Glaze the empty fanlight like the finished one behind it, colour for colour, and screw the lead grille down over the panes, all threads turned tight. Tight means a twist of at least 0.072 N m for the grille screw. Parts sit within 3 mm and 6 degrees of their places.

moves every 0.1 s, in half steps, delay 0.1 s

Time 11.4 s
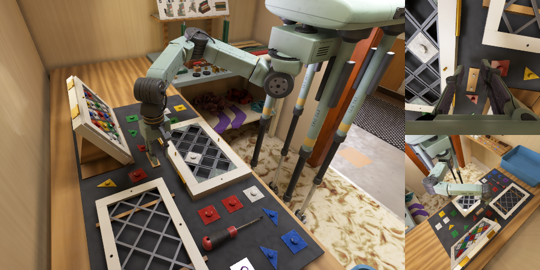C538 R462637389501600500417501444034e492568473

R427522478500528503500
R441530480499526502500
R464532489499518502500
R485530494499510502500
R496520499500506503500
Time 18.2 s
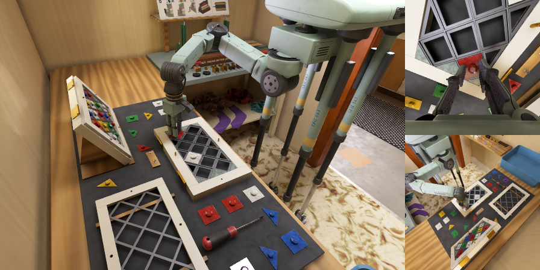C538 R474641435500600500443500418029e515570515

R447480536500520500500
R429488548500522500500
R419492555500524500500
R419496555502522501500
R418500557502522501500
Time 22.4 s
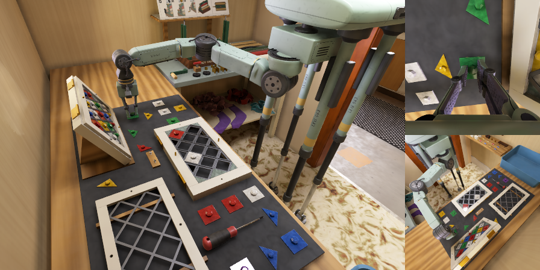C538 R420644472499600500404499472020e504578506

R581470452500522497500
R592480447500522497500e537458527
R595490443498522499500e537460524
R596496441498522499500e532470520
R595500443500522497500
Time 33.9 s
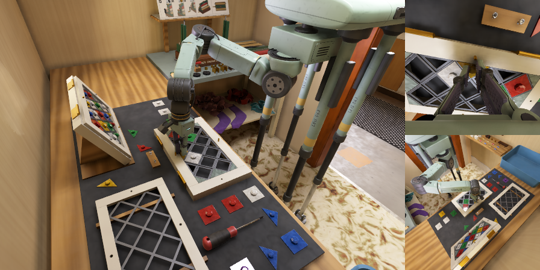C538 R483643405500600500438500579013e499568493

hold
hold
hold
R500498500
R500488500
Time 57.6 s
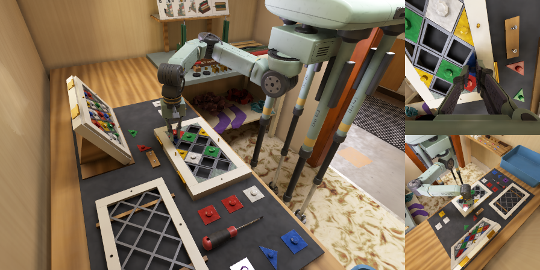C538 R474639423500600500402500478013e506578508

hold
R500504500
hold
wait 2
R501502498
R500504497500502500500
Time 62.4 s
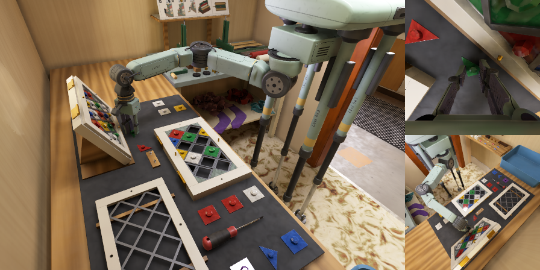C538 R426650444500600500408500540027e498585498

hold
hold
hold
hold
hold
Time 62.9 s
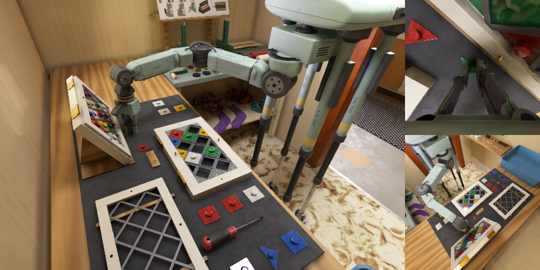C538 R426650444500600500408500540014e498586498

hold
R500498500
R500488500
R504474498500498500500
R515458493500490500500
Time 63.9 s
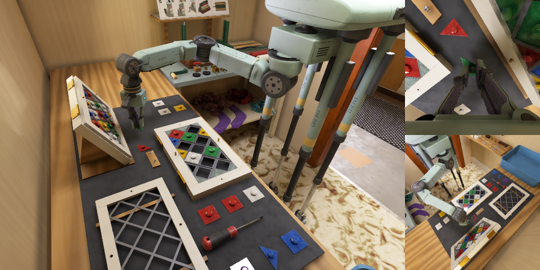C538 R436638440499600500401499513013e501580502

R565492470500436497500
R565496470500434497500
R564498472501436498500
R563500474500438500500
R564500472498438499500
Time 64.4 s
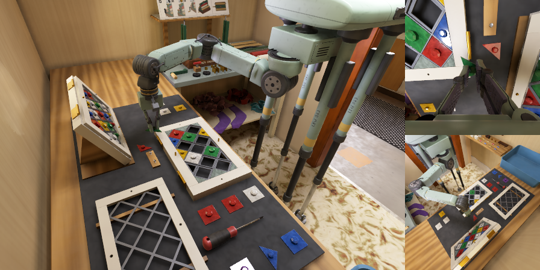C538 R454636432499600500411499455013e505579506

R564500472500436497500
R564500472501436498500
R565500470500434500500
R564498472500436500500
R565500470498436499500
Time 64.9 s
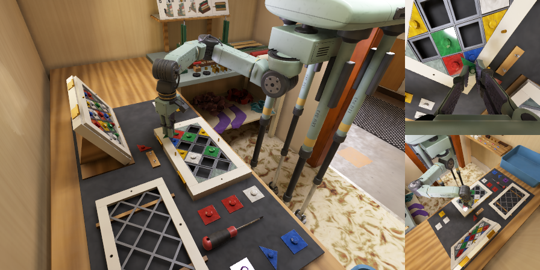C538 R471636424499600500452500412013e506581508

R565500470500436497500
R564500472501436498500
R565500470500434500500
R565500470500436500500
R564500472500438500500
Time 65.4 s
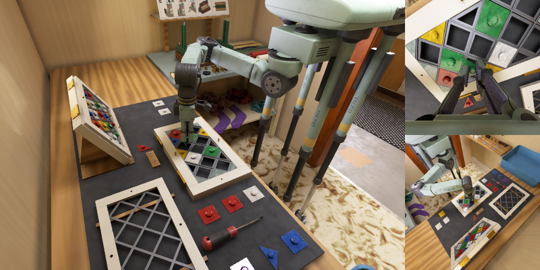C538 R489636417499600500510500400013e504582506

R564500472500436497500
R564500472500436497500
R565502470500436500500
R565502470500440500500
R564504472500446500500
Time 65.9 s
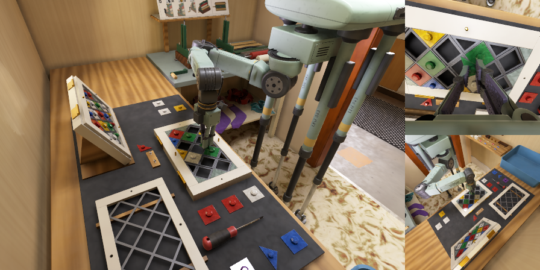C538 R506636409499600500564500423013e499584500

R563508474498458499500
R560512474500470497500
R543516481501482498500
R523518489500490500500
R508514496
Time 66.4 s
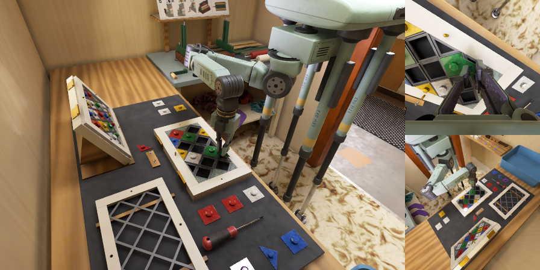C538 R521640403500600500585500447013e494586489

R503508500500498500500
R500504500
hold
hold
hold
R500504503
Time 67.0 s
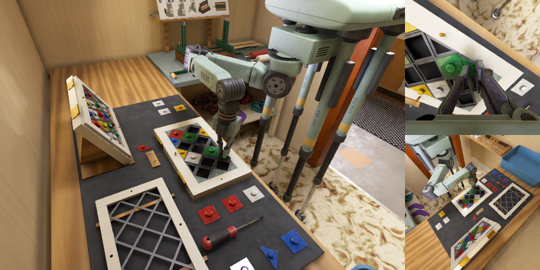C538 R521641402500600500585500448013e493586488

R500506503
R500508503498502499500
R499508502
R500508500500500500500
R500506500
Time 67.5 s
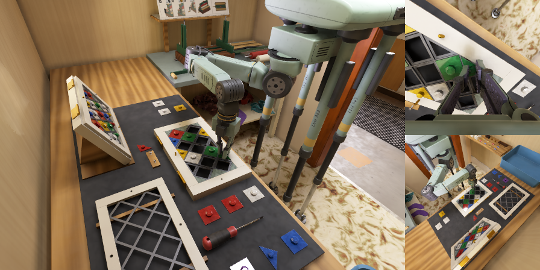C538 R521643403500600499585499447013e494588489

hold
hold
R500504500500502500500
R500502500500506500500
hold
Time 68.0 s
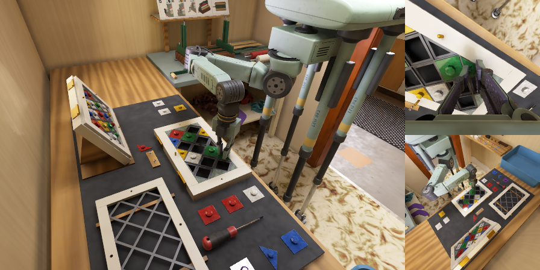C538 R521643403500600500584500446013e493587489

R501500498
R501500498500494500500
R500500500500490500500
R500500500500492500500
hold
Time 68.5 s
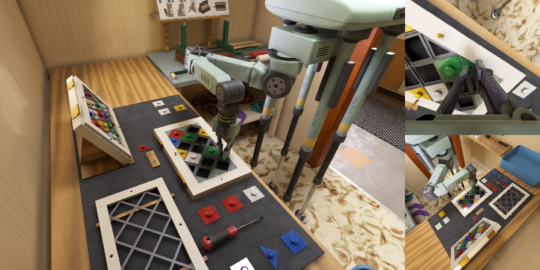C538 R521643403500600500585500448013e493588489

R500500500500500500500
R500500500500502500500
hold
R500500500500502500500
hold
hold
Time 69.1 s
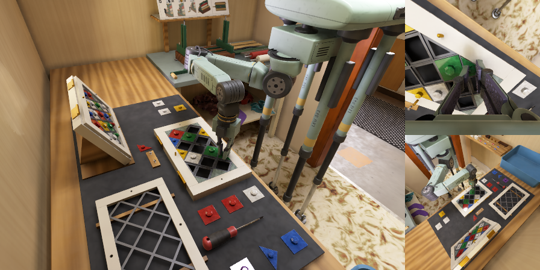C538 R521643403500600500585500447013e493587489

R500500500500500500510
hold
hold
hold
R502494501
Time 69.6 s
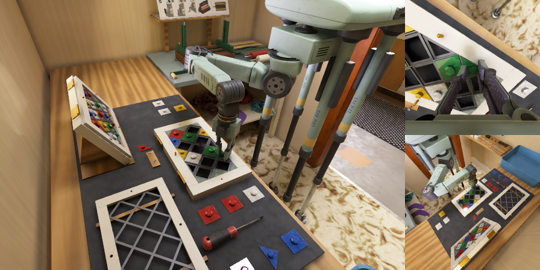C538 R521643403500600500585500447024e493587489

R502484501
R505476489500504500510
R516472467500508500500
R531476446500508500500
R541486429500508500500
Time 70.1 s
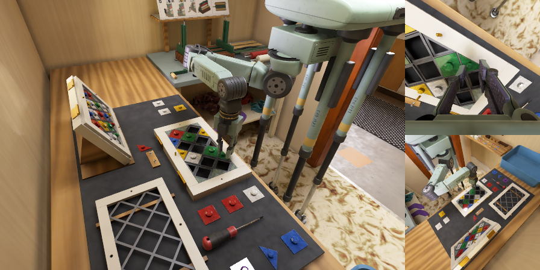C538 R523639400500600500583500445031e492584485

R547494420500510500500
R550498416500510500500
R548502419500508500500
R546508418498508499500
R543516423498510499500
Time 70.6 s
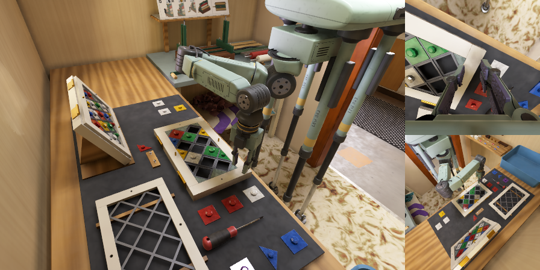C538 R535637379500600501578501438033e487578455

R538524436500510500500
R527528455498510499500
R513530478497508500500
R502526494497506500500
R500514500
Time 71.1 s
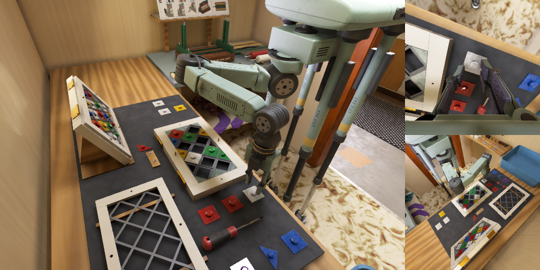C538 R544643365500600501573500431034e489579436

R500506500
hold
R500502500
hold
hold
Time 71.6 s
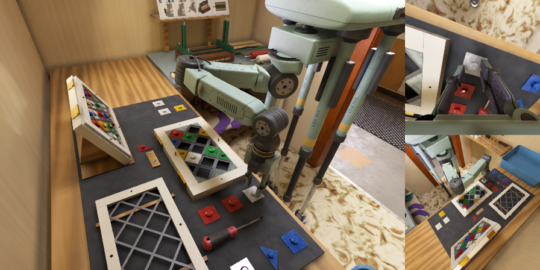C538 R544645364500600500572500430033e488580436

hold
R503510500
R504520498503500500500
R501520498
R500516500
R500510500
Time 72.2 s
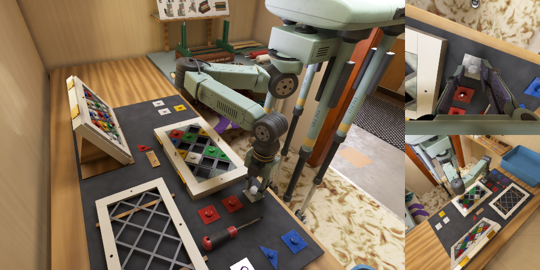C538 R544649364500600501572500431034e489582435

hold
hold
R500500500500500500466
hold
hold
hold
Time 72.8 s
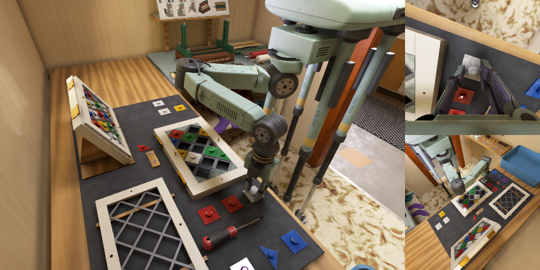C538 R544650364500600501572500431029e488582435

hold
hold
hold
hold
R500498500
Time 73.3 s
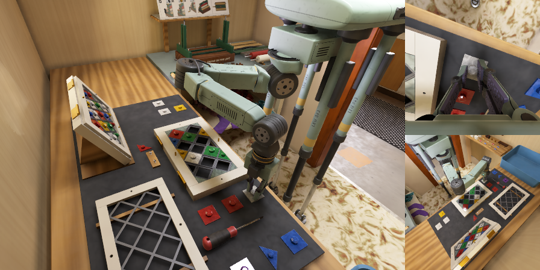C538 R544650364500600501572500431020e488582435

R500488500e499502502
R499476502500504500500
R493462507500512500500
R486452517500520500500
R476456527500528500500
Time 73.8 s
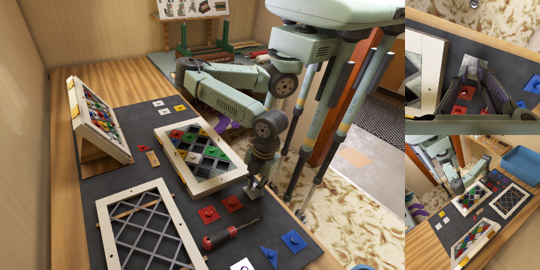C538 R543645365500600501569500428020e488581436

R467466536500534500500
R464478540500536500500
R463486542502536501500
R460494543502536501500
R459498544500538500500
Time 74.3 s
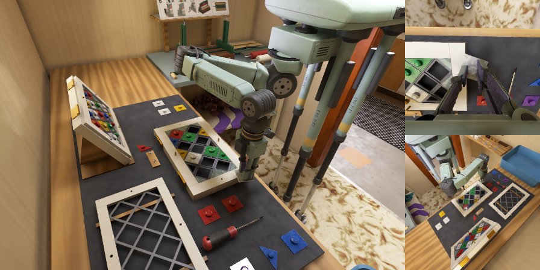C538 R535637374500600500544500410020e488576451

R460502545500538500500
R460502545502536501500
R459506544502532501500
R461510544500528500500
R472516532500518500500
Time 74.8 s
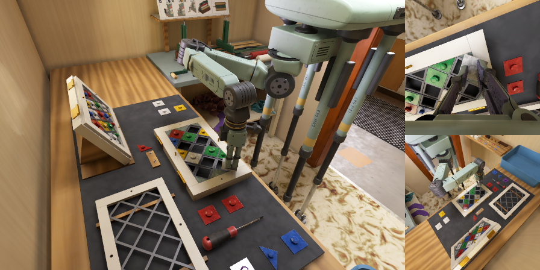C538 R524637386500600500512500401020e489575470

R484518518502510501500
R494514505502504501500
R497508500500502500500
R500504500
hold
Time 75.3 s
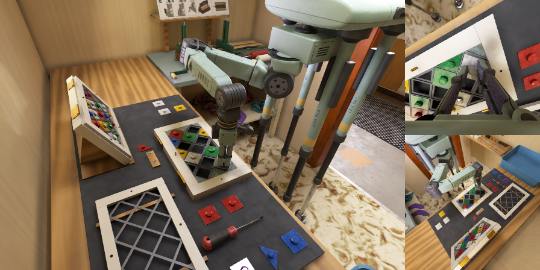C538 R520641391500600501503501400020e490577476

hold
hold
R500502500
R502506501
R503510500
R503510500
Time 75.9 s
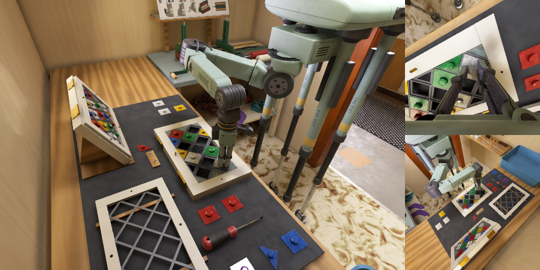C538 R520642391500600500502500400020e490577476

R500508500
hold
R500502500
hold
hold
R500500500500500500510
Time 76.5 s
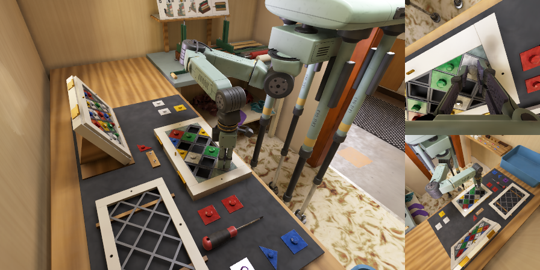C538 R520643391500600500503500400020e490578476

R500500500500500500509
hold
hold
R500494500
R500482500
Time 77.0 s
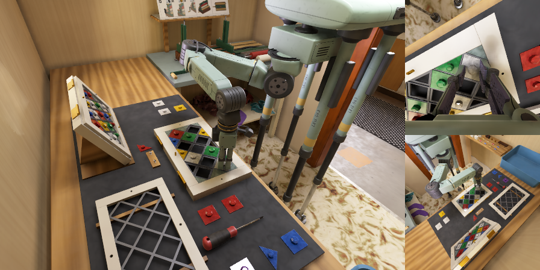C538 R520643391500600500503500400030e490578476

R507474490498502499504
R519474470
R536478447500502500500
R548484426
R556492417500502500500
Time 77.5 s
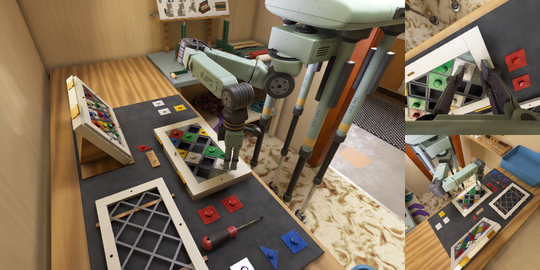C538 R526637383500600500501500400034e489574469

R559498414
R556498415500502500500
R556498415
R556500415498502499500
R558500416
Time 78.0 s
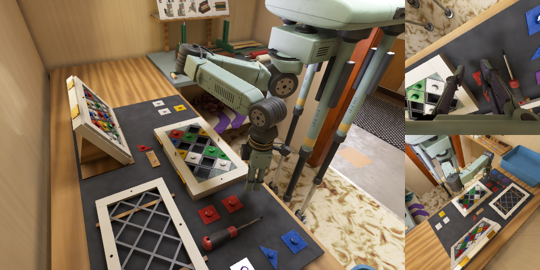C538 R541636360500600501500501400034e490571438

R556500417497502500500
R556502415
R555504416499502502500
R555508416500502500500
R552516424498502499500
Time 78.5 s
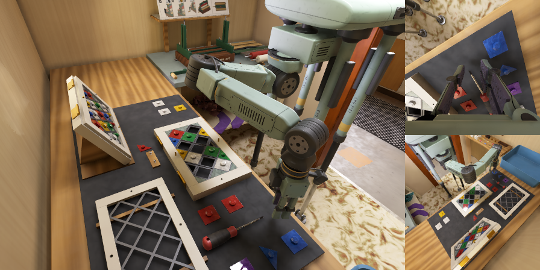C538 R556637337500600501498501400034e500571411

R541524439
R527528458497502500500
R513530478
R504524491498502499500
R500514497
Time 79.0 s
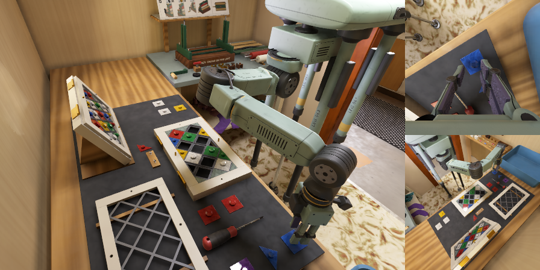C538 R565644325500600500496500400034e509575396

R499506502
hold
R500502500
hold
hold
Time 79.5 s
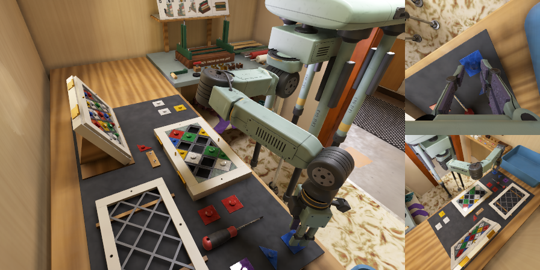C538 R565645325501600500496500400034e508576396

hold
R502510497
R503522495502500501500
R503522495
R501516498
R500510500
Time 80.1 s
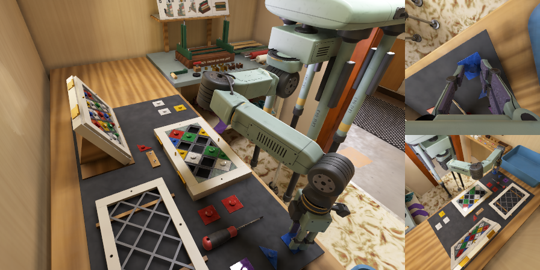C538 R565648324500600501496501400034e509578394

hold
R500502500
R500500500500500500466
hold
hold
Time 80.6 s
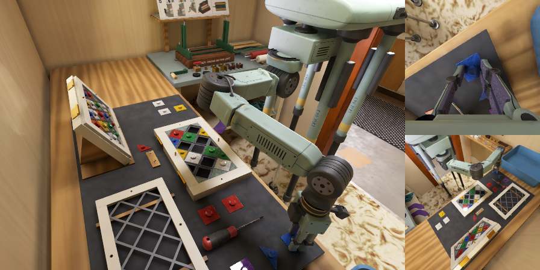C538 R565650324500600500496500400032e509578394

hold
hold
hold
hold
hold
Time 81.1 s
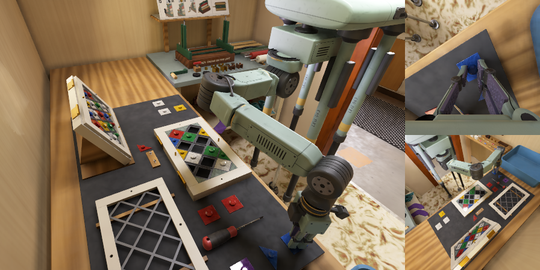C538 R565650324500600500496500400020e509578394

R500498500
R499488502
R498476503499502502500
R492460514500510500500
R483450527500516500500
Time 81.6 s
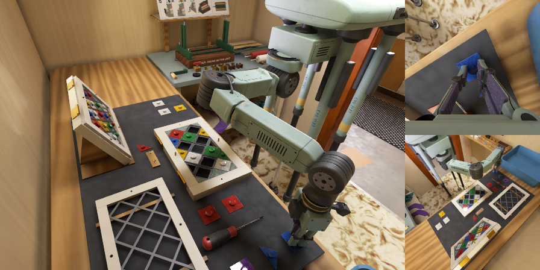C538 R565646325500600500494500400020e509577395

R467450553500518500500
R455462573500518500500
R446476587501518498500
R441486593503518500500
R440496597503518500500
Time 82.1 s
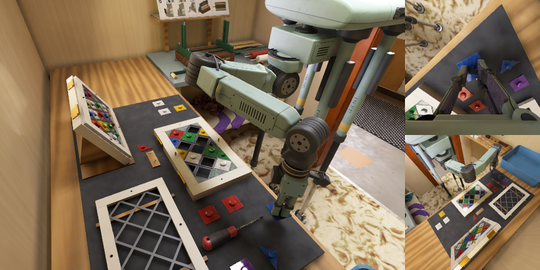C538 R554636342500600499478499403020e500569411

R440500597502518501500
R440500597502518501500
R440500597503518500500
R439500596501518498500
R439500596501518498500
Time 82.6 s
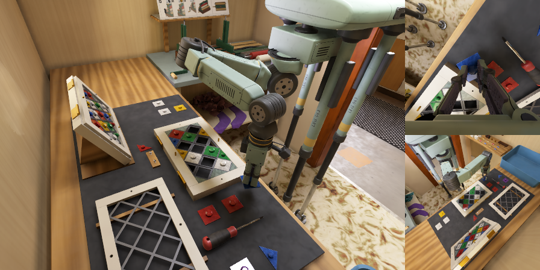C538 R538636368500600500462500408020e491567441

R440500597503518500500
R441500596502518501500e511512626
R439500596502518501500
R437500598500518500500
R440500597500518500500
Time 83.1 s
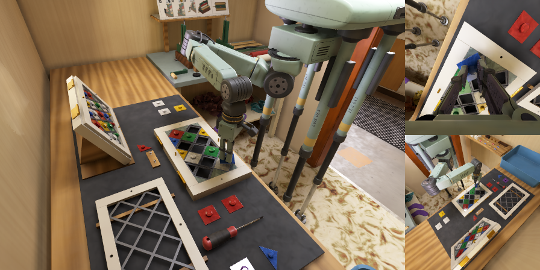C538 R522636394500600500447500415020e492569476

R441500596502518501500
R441502593503518500500
R444506588503518500500
R454508575502518501500
R461512561502516501500
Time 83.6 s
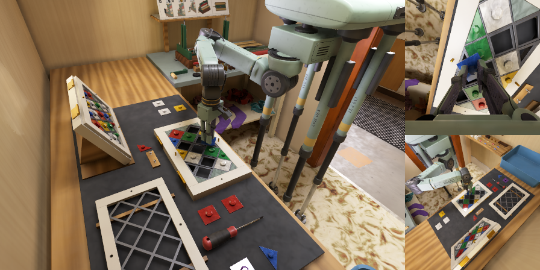C538 R507636419500600500433500425020e507574507

R474516540502514501500
R487520522500510500500
R494514508
R499508502500502500500
hold
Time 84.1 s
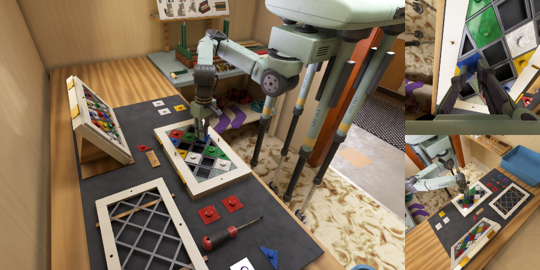C538 R502640427500600500427500432020e514577516

R500502500
hold
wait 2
R498504499
R498508499500498500500
R500510500
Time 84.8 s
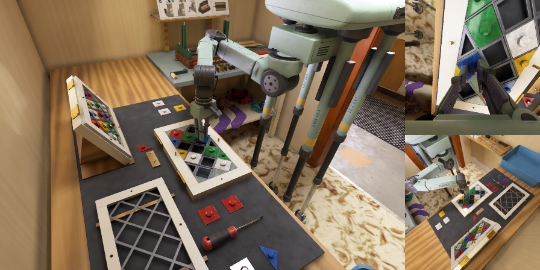C538 R502641427500600500427500432020e514577516

R500508500
R500506500
R501506498
hold
hold
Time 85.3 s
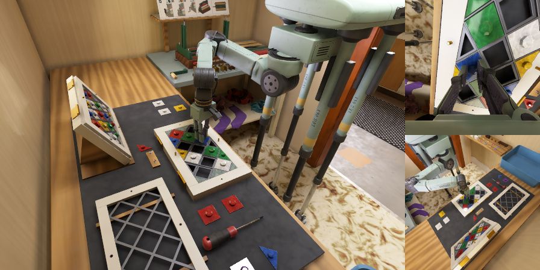C538 R502643427500600500427500432020e513578516

hold
R500500500500500500510
R500500500500500500509
hold
hold
R500494500
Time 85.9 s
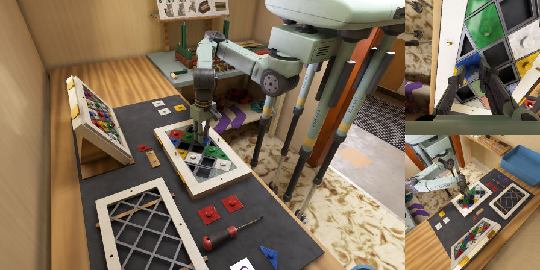C538 R502643426500600500427500432029e513578516

R500482500
R492474511500500500505
R478472531
R462478554
R452486571
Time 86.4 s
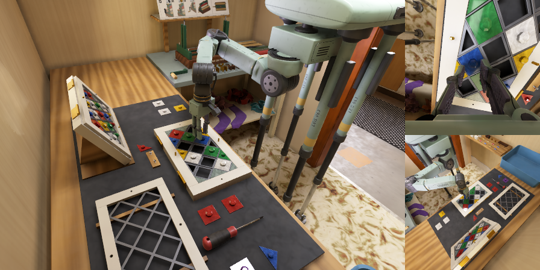C538 R500638429500600500427500431034e516577518

R445492581
R444496583
R440500585
R442500584
R442500584
